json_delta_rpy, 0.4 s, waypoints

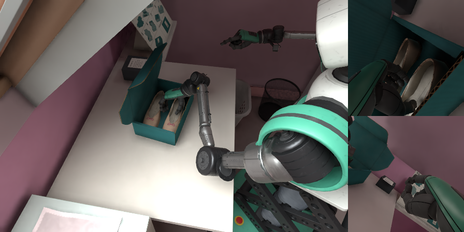R 546 -301 855, 51 44 -74, 57 47 67, 0, tips 33 78 94, 29 110 121, 6 40 64, -10 38 59, -22 37 55. L 575 98 730, -8 33 -94, -97 -22 0, 37, tips 15 -21 124, 21 -73 125, 4 -73 125, -13 -73 121, -28 -75 109. Base. Camera 104 581 1539, 43 -45 -78, -74 -67 -2

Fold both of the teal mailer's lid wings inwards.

{"right": {"position": {"x": -0.1, "y": 0.1, "z": 0.1}, "thumb": {"thumb_x": -0.4, "thumb_y": 0.5, "thumb_z": -0.1}, "index": {"index_x": 0.1, "index_y": -0.8, "index_z": -0.1}, "middle": {"middle_x": 0.0, "middle_y": 0.0, "middle_z": -0.1}, "ring": {"ring_x": 0.0, "ring_y": 0.1, "ring_z": 0.0}, "little": {"little_x": 0.2, "little_y": 0.0, "little_z": 0.2}}, "left": {"position": {"x": -1.0, "y": 1.8, "z": 68.7}, "thumb": {"thumb_x": 0.0, "thumb_y": 0.8, "thumb_z": 0.0}, "index": {"index_x": 0.0, "index_y": 0.2, "index_z": 0.1}, "middle": {"middle_x": 0.0, "middle_y": 0.1, "middle_z": -0.2}, "ring": {"ring_x": 0.0, "ring_y": -0.1, "ring_z": 0.0}, "little": {"little_x": 0.0, "little_y": -0.2, "little_z": 0.0}}}
